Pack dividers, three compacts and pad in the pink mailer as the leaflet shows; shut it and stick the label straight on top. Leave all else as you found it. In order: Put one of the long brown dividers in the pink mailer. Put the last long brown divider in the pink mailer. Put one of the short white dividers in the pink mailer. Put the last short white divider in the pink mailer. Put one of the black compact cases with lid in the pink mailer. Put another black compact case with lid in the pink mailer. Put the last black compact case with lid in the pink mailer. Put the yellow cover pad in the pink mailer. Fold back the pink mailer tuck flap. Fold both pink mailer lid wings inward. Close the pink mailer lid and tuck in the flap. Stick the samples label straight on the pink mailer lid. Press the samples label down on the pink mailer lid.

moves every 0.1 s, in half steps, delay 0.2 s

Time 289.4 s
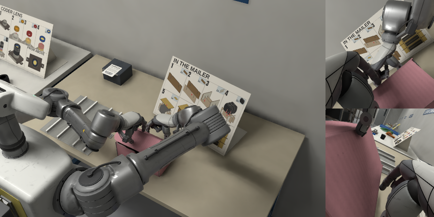C543 R491796519472596498423479560046t512508634i516594635m507547580r489543571e533699440 L474768496510598516439519423033t513483634i516415636m507453580r489457571e388748524

L497502499507500496500
L496506498515500490500
L496510498524500485500
L496514498530500481500t500499500
L499520503529500482500
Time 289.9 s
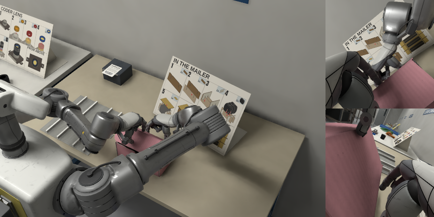C543 R491796519472596498423479560046t512508634i516594635m507547580r489543571e533699440 L474769497513597520440524424033t513483634i516415636m507453580r489457571e388749524

L504524510522500486500e494500502
Rt500501499 L508526516508500495500
L510524520495500503500t500499500
L509522518488500508500
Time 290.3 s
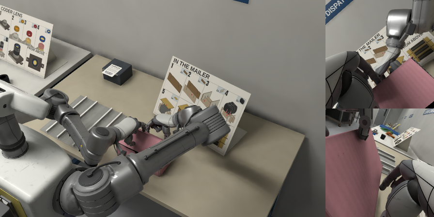C543 R491796519472596498423479560046t512508634i516594635m507547580r489543571e533699440 L474772498524589538444545430033t513483634i516415636m507453580r489457571e387750523

L506520513492500505500
L503520505500500500500
L499524498510500494500
Rt500502501 L495526492519500488500m499499503
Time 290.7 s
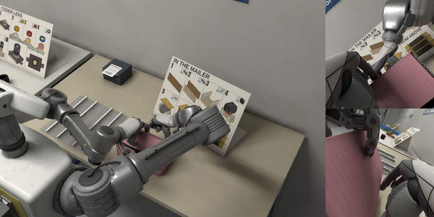C543 R491796519472596498423479560046t512508633i516594635m507547580r489543571e533699440 L476777501521592534443540428033t513483634i516415636m507453579r489457571e385750524

R495500496 L491524486524500485500e499514491
L490520485524500485500t501497500m499499504e504512491
L492522484524502485500m500500503e502514489
Rt500503500 L492518488517502489500t500497500i500507499m500501500e501514490
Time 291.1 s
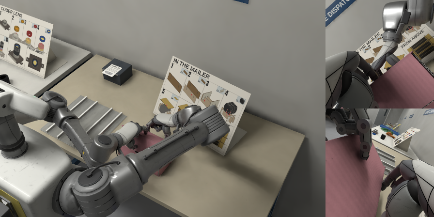C543 R491795519472596498423479560048t511507634i516594635m507547580r489543571e533699441 L476780500527585544447552433034t513484634i516415636m507452579r489457571e385753522

Lt500495500i501514499m500501497r500500498e500508496
L499506498502500499500t500495500m500500497
Lt500495499i501510499m500500497r500499497
Lt500494499i501506499
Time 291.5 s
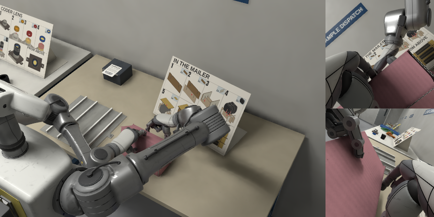C543 R491796519472596498423479560046t512508634i516594635m507547580r489543571e533699441 L475782499534577554450563440033t513482634i516414635m506453580r489457571e386755520

L496498498497502502500t500494499m500500498
L496496498491504508500t500495499m500500498r500500498
L497492499482506516500t499496500m500500497r500500497
L497488502472506523500t499497500i501505500m501500497e488474519
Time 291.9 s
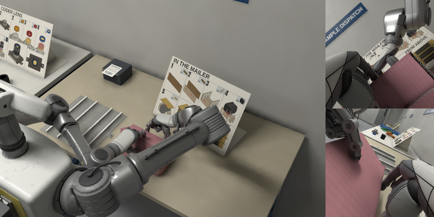C543 R491796519472596498423479560046t512508634i516594635m507547580r489543571e533699440 L475782499533578553450562440030t513481634i516417635m506453576r489456568e386755520

R499494503 L498484504465508527500t499501500i501503500m501500497r500499498
R507478515 L498484504462506526500t499503500i500500501m500500502r500500502
R515458524 L498488501463502524500t499504500i499498500m499500507r500501506
R517432527500502500500t500499500 L496494498471500518500r500501506
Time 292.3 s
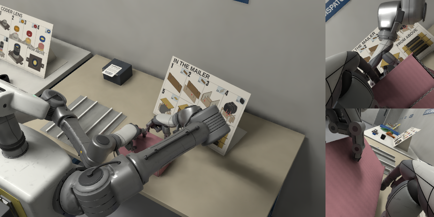C543 R491795519472596498423479560045t512509634i516594635m507547580r489543571e533699441 L474781499523590536439542433027t514478634i517417635m507453573r489455565e384751524

R524418511502508499500 L496502493481500512500m500500504e499492506
R541424474507524500500 L492514491490500506500i501502500
R558440435513540501500 L492524488
R569456404518550503500 L493530485i501504500
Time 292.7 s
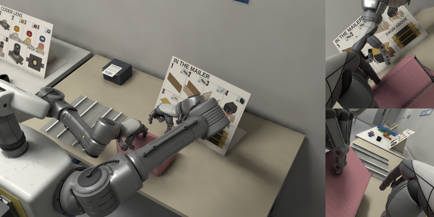C543 R495783524472596499424479562045t512509634i516594635m507547580r489543571e533691440 L474780498510598516434519427033t513482634i515413635m506453580r489456571e383749525

R569468397519554504500 L494528487
R564476403518552503500 L495526492i501505500
R557480411516548499500 L494524494
R552482417515544498500 L494518499i501506500
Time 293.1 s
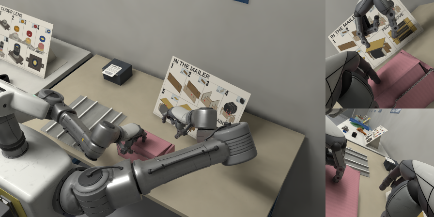C543 R508773508474595519449470580046t512509634i516594635m507547580r489543571e549689407 L472785496509598515434517427034t513483634i516413635m507453580r489456571e382752524

R548484422512540497500 L494514499
R547484425512540497500e482576367 L496512498
R549484424514542496500e473562380 Li500505500
R553482419516544495500e466544384 L497504499
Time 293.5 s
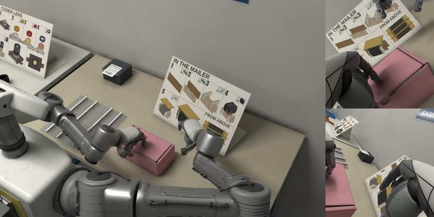C543 R520769491484592535476462589046t512509634i516594635m507547580r489543571e552703371 L472788495509598515434517427032t513483634i517415635m507453580r489456571e380754523

R549482424516542495500
R540488437512536497500 Li500502500
R527494457508526497500
R513498480
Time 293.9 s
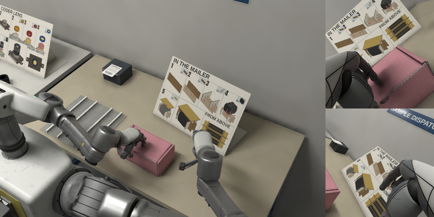C543 R532765475500588547502453588046t512509634i516594635m507547580r489543571e545712346 L472789495509598515434517427031t513483634i516417635m507453580r489456571e380754523

hold
hold
Li501501500
hold
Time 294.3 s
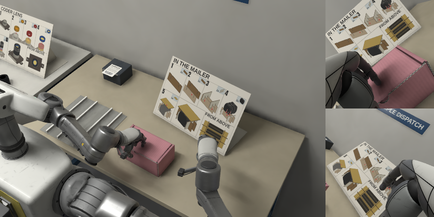C543 R536764470507587550511450586046t512509634i516594635m507547580r489543571e542714339 L472789495509598515434517427031t513482634i516417635m507453580r489456571e380754523

hold
R497500499
R497502499 Li500500501
hold
hold
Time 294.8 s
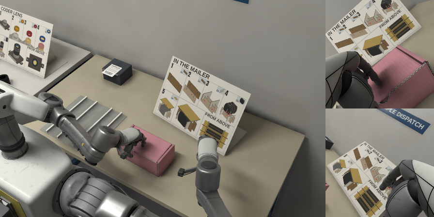C543 R536764470506587549511450586046t512509634i516594635m507547580r489543571e542714339 L472789495509598515434517427031t513482634i517417635m507453580r489456571e380754523

Li500499499
Lt500499500i500505499
L494488502t501496500i500508499
L489472505t501493500i500511500e499480513
L467454519t502490500i500504500
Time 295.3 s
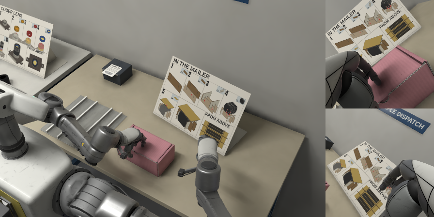C543 R536764470506587549511450586046t512509634i516594635m507547580r489543571e542715339 L472789495509598515434517427031t513482634i516417635m507453580r489456571e380754523

L443446534502500499500t502491500i500504500
L433456562507498496500t499500500
L438472585511498491500t500492498i501514497m500500498r500500499e403466533
L444488602516496488500t500500501i500501500m500500501r500500501e392464528
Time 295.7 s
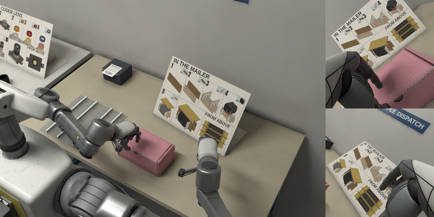C543 R536764470506587550511450586046t512509634i516594635m507547580r489543571e542715339 L466781498510598515434517427017t515472634i517425635m507453580r489456571e375750527

L447498607516496485500t500499500i500501500m500500501r500500501e389470516
L450502608518494484500t500488497i501510497m500500499r500500498e390476506
L451500609518494484500t500499500i499498500m500499500r500501500e397476499
L449502610520496483500t500492499i500505499m500500499r500500499e403476493
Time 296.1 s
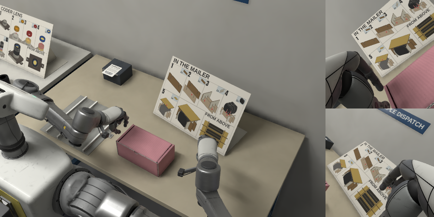C543 R536764470506587549511450586046t512509634i516594635m507547580r489543571e542715339 L455778519517595525438530428012t515470634i517431635m507453580r489456571e353743532

L449504610520496483500t499506502i499492503m500500501r500500501e410480489
L449502610518494484500e419484485
L450502612518494484500i499494501r500500501e433486484
L452506611518496484500e442492483
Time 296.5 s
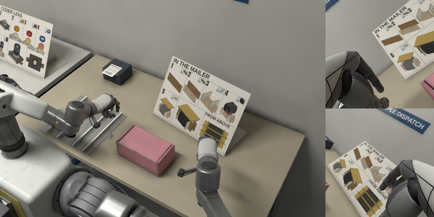C543 R536764470506587549511450586046t512509634i516594635m507547580r489543571e542715339 L445778542526589538445546431004t516464633i517435634m507453579r489457570e333738531

L455508609518496484500e453498482
L457512608516496485500e466504484
L459516607516496488500e480510487
L463522606514496489500e491518489
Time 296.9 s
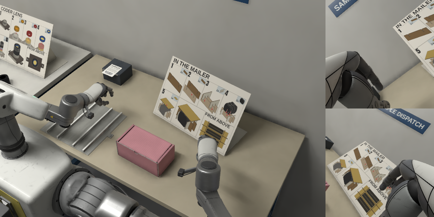C543 R536764470506587549511450586046t512509634i516594635m507547580r489543571e542715339 L436779566534580549452560435012t515469634i516429635m507453580r489457571e320736528

L468524603512496490500
L470526602511498491500
L468526603511498491500e521532496
L468526603512496490500e531530500
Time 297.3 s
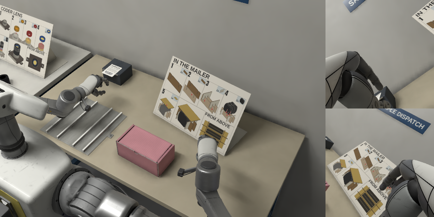C543 R536764470506587549511450586046t512509634i516594635m507547580r489543571e542715339 L429783589538572558459569441012t515469634i516429635m507453580r489457571e317738526

L470526602512496490500e541526505
L475524587509498492500
L481518567506498494500
L489506538
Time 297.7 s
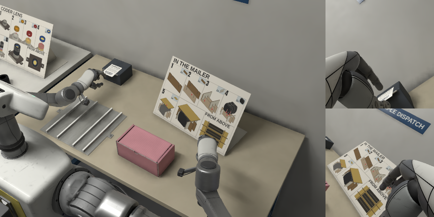C543 R536764470506587549511450586046t512509634i516594635m507547580r489543571e542715339 L423788611541565564464576446012t515469634i516429635m507453580r489457571e322744525

L496500512
hold
hold
hold
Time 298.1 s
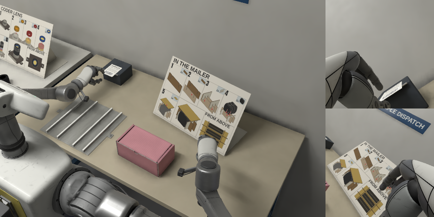C543 R536764470506587549511450586046t512509634i516594635m507547580r489543571e542715339 L420791621542562566467579448012t515469634i516429635m507453580r489457571e327745527

hold
L502498499
L502496499502500499500
hold
hold
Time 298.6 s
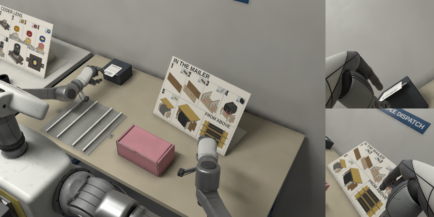C543 R536764470506587549511450586046t512509634i516594635m507547580r489543571e542715339 L420791621542562566467578448012t515469634i516429635m507453580r489457571e327745527

hold
L509506514495500503500
L517516530490500506500
L523514535492500505500
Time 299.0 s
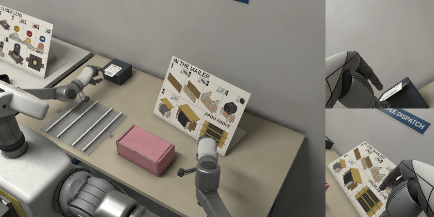C543 R536764470506587549511450586046t512509634i516594635m507547580r489543571e542715339 L420791621542562566467579448012t515469634i516429635m507453580r489457571e328745527

L520510532494500506500
L518504529
L513498525
L509498514
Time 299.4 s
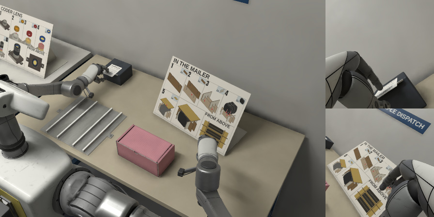C543 R536764470506587549511450586046t512509634i516594635m507547580r489543571e542715339 L425795628540567563464574444012t515469634i516429635m507453580r489457571e336744530

hold
hold
L498496497
Lt500497500i500501500
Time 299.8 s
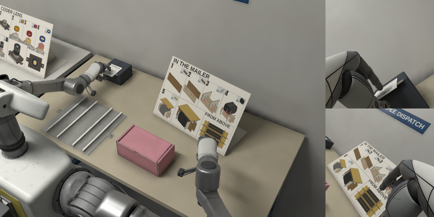C543 R536764470506587549511450586046t512509634i516594635m507547580r489543571e542715339 L427795631540567563463574444012t515469634i516429635m507453580r489457571e342743531

Lt501494500i500505500
hold
Lt501495500i501505500
Lt501495500i501505500
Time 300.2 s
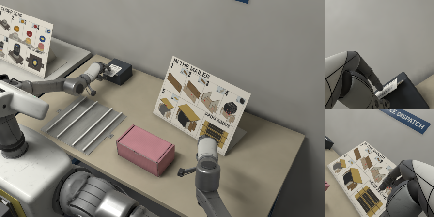C543 R536764470506587549511450586046t512509634i516594635m507547580r489543571e542715338 L427795631540567563463574444007t516465634i516432635m507453580r489457571e342743531

Li501505500
Lt501496500i500505500
Lt501495500i500502500
Li500500499
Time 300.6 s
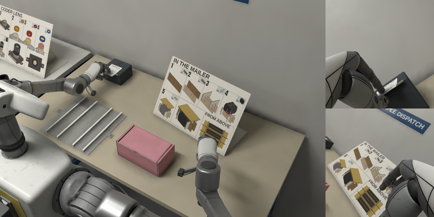C543 R536764470506587549511450586046t512509634i516594635m507547580r489543571e542715338 L427795631540567563463574444000t517460635i517437636m507453580r489457571e342743531

Lt501494500
Lt501492497i502510497m500500499r500500499
Lt502485494i503518495m500500497r500500497
Lt502481491i504524491m500500496
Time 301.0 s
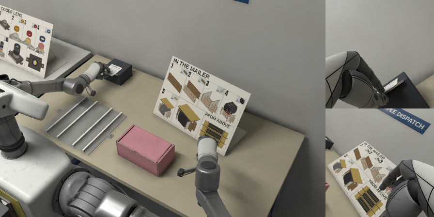C543 R536764470506587549511450586046t512509634i516594635m507547580r489543571e542715339 L426794631540567563463574444000t517457635i517437635m507453580r489457571e341743531

Lt501483492r500500497
Lt501483493i504521491m500500497r500500497
Lt501484493m500500497r500500497
Lt501484493m500500497r500499497
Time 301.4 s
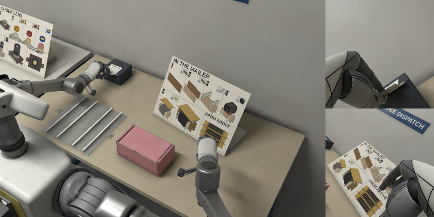C543 R536764470506587549511450586046t512509634i516594635m507547580r489543571e542715339 L427794631540567563464575444000t518454633i517441635m507453576r489456568e341743531

R496498500 Lt501484493m500500497r500499497
R490502506502490499500 L498496494t501484493m500500497r500499497
R480506517503478501500 L497484492t501484493m500500497r500499497
R468512528503462501500 L494472487t501484493m500500497
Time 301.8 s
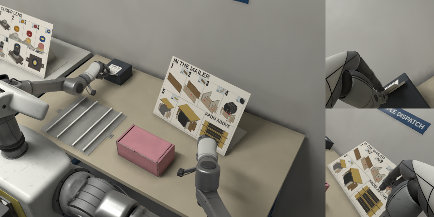C543 R536764470506587550511450586046t512509634i516594635m507547580r489543571e542715339 L427794631540567563464575444000t518454633i518441635m507453572r489455563e342743531

R459516536506448501500 L487460480t501484493m500499497r500499498
R451522543506440501500 L484452475t501485494r500499499
R447524550506434501500 L482444471t501485494e452480495
R447524555504432502500 L483436461501500497500t501485494e447474496
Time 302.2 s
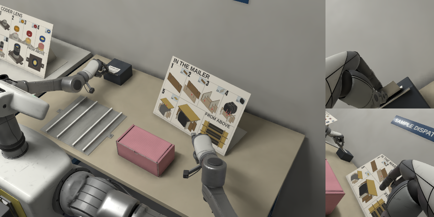C543 R528768477491585552485448584046t512509634i516594635m507547580r489543571e544720344 L425788629539567563463574444000t518453633i518442635m507452568r489454560e336742530

R447524555505432504500e519538619 L487432449t501485494e445466495
R448522552505436504500 L503444427t500485494e454470494
R451520546502442503500 L521462406503502498500t500485494e468482494
R463514535501454502500 L534478393t500485494e482496495
